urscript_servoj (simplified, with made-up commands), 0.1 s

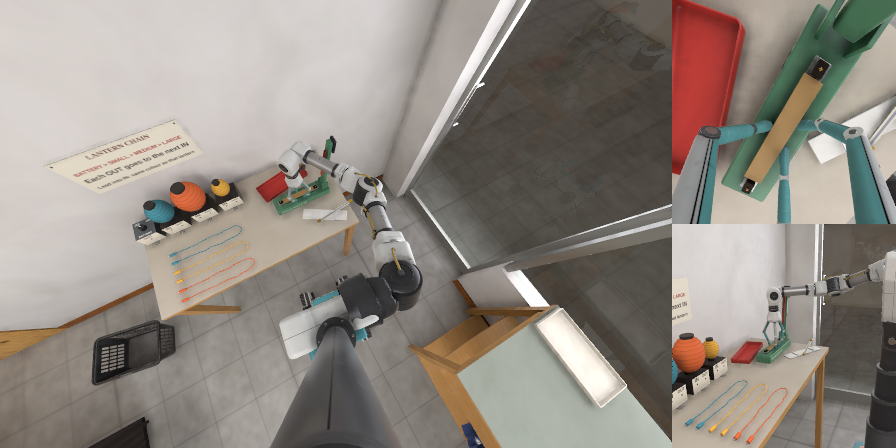R joints 67 18 -70 57 -115 87 30, 639 -59 59, 0 0 -100, -100 -10 0, 40, tips 0 -26 200, 23 14 199, -23 14 199. Torso joints 482. Base. Camera 30 -27 1131, 33 -13 -93, -38 -93 0
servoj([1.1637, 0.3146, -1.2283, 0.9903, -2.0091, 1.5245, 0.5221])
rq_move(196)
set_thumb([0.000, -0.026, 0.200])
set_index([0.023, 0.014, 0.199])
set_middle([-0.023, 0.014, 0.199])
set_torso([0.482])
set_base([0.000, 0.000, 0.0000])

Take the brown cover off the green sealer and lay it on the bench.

servoj([1.1624, 0.3138, -1.2286, 0.9880, -2.0093, 1.5230, 0.5209])
rq_move(227)
set_thumb([0.000, -0.015, 0.197])
set_index([0.011, 0.006, 0.196])
set_middle([-0.011, 0.006, 0.196])
